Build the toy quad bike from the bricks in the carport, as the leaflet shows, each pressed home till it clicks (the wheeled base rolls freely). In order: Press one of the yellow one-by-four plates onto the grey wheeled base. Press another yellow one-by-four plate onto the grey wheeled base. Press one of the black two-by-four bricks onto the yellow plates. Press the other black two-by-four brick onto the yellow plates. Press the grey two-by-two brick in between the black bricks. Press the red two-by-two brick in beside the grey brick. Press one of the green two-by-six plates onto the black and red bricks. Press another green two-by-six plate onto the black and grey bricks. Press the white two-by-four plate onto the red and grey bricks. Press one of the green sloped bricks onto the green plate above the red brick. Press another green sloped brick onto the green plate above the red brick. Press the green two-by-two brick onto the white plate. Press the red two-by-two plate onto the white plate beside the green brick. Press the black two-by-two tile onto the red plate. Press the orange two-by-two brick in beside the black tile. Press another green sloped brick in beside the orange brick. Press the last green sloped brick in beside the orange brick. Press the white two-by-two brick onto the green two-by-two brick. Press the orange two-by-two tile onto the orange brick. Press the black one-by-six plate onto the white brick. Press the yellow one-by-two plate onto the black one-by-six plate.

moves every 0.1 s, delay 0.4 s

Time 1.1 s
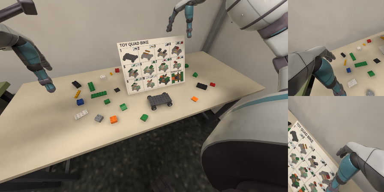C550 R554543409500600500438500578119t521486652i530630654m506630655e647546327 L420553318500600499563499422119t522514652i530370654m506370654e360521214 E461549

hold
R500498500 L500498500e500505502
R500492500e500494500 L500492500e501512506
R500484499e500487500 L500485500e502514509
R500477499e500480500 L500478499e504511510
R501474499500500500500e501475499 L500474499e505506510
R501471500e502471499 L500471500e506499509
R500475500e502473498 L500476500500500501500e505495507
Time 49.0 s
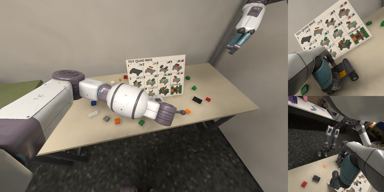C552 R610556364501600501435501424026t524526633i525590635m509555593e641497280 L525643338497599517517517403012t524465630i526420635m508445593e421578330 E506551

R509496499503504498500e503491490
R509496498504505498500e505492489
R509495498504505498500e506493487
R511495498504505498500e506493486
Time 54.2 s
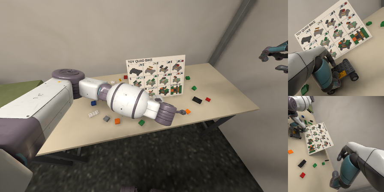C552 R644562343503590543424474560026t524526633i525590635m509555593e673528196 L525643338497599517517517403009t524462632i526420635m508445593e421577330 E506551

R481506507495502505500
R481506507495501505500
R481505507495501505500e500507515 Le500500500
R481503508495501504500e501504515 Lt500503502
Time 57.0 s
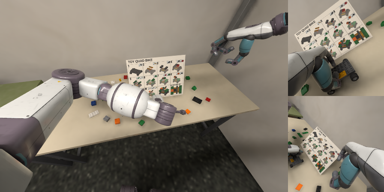C552 R598563358491599505443491582026t524526633i525590635m509555593e671531236 L525643338497599517517517403011t524464632i526420635m508445593e421577330 E506551

R496496502499502498500e498491504
R496496502499502498500e497491506
R497497502499503498500e498493504
R497496501 Lt501503501
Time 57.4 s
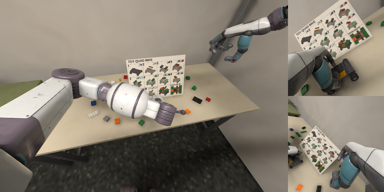C552 R595561358494600503446494584026t524526633i525590635m509555593e669525238 L525643338497599517517517403011t524464631i526420635m508445593e421577330 E506551

R498496501499502499500e498493503
R498497501499502499500e497490504 Lt501503502
R498497501499502498500e498490502
R498497501
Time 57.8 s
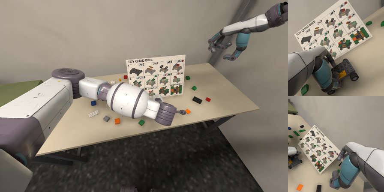C552 R594559359497600502449497586026t524526633i525590635m509555593e668522240 L525643338497599517517517403011t524464631i526420635m508445593e421577330 E506551

R499498501500501499500
R500498501500501499500
R500499501500501499500 Lt500503501
R500499501e499495500
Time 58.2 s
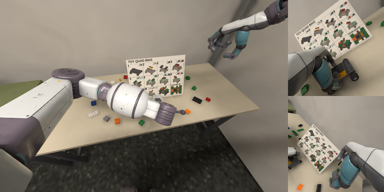C552 R593558359499600500451499587026t524526633i525590635m509555593e668519241 L525643338497599517517517403012t525465631i526420635m508445593e421577330 E506551

R500499500500501500500
hold
R500500500
Lt500503502
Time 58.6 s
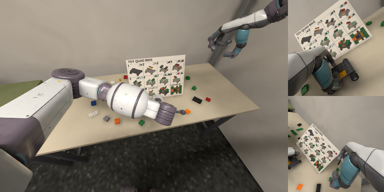C552 R593557359500600500452500588026t524526633i525590635m509555593e667518242 L525643338497599517517517403012t525465631i526420635m508445593e421577330 E506551

hold
hold
hold
hold
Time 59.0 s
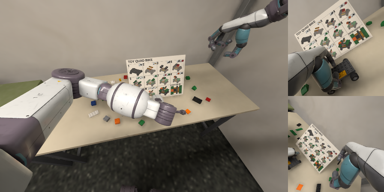C552 R593557359500600500453499588026t524526633i525590635m509555593e667517242 L525643338497599517517517403012t525465631i526420635m508445593e421577330 E506551

Lt499503501
hold
Lt500504501
hold
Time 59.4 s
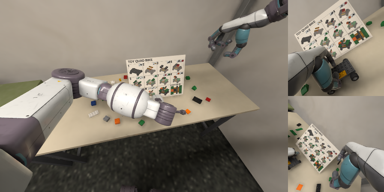C552 R593557359500600500453499588026t524526633i525590635m509555593e667517242 L525643338497599517517517403012t525465631i526420635m508445593e421577330 E506551

Lt500503502
Lt500503502
hold
hold
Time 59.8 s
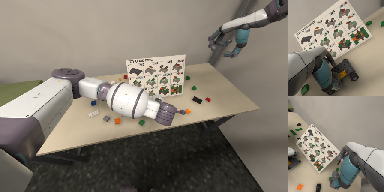C552 R593557359500600500453499588026t524526633i525590635m509555593e667517242 L525643338497599517517517403013t524466631i526420635m508445593e421577330 E506551

hold
Lt501503502
hold
hold
hold
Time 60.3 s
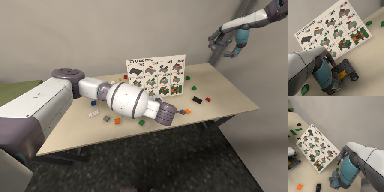C552 R593557359500600500453499588026t524526633i525590635m509554593e667517242 L525643338497599517517517403014t524467631i526420635m508445593e421577330 E506551

Lt500504501
hold
hold
hold
